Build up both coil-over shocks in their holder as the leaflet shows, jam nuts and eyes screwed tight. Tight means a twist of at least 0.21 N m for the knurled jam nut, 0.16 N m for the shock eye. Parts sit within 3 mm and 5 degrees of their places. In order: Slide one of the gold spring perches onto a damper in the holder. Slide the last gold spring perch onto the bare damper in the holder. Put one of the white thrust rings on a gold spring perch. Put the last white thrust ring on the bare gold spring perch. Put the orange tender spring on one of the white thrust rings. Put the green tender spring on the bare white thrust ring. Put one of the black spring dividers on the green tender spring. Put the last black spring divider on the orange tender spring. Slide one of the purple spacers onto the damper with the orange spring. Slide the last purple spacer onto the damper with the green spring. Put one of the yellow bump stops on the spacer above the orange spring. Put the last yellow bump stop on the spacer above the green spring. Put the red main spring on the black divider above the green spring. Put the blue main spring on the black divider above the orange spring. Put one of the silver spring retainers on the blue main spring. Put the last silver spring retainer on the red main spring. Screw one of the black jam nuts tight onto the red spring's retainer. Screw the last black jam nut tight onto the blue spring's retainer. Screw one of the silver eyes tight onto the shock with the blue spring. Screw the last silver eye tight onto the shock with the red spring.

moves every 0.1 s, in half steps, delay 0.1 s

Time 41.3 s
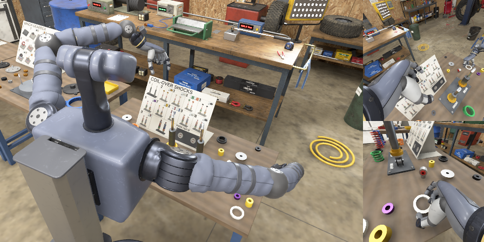C536 R588726442447582478462500593037t516511615i515582616m506544574r490540565l478539559e579651380 L481622515527589464420500440047t515496624i515411625m506457574r490460566l479461559e377589483

R495506497m500500497r500500497l501500497
R498506498i500497499m500500497r500500497
Rm500500497r500500497l500500498
Rm500500497r500500497l500500498
Rm500500497l500501498
hold
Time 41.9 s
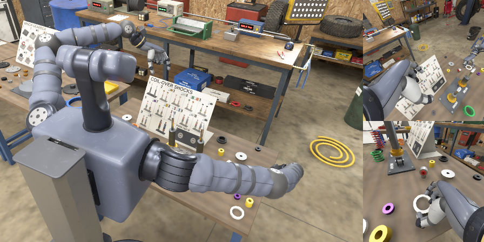C536 R587726441447582478462500592035t516513614i515580615m506544567r490540560l479539554e579651380 L481622515527589464420500440047t515496624i515411625m506457574r490460566l479461559e377589483

Rt499504499i500497499m500500498r500501498l500501498
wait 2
R500490500r499502499l500501500
R498476502
R493450507
R484426515
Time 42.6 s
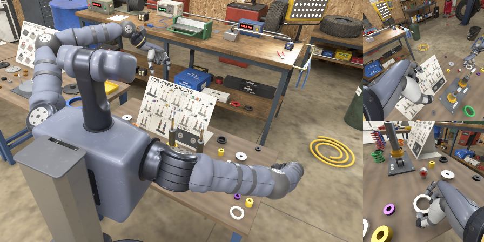C536 R587723442447582478462500592035t515513613i515581614m506544565r490542557l478542552e580648377 L481622515527589464420500440047t515496624i515411625m506457574r490460566l479461559e377589483

R476410523
R468404528
R464402529
R461402529
R459406530
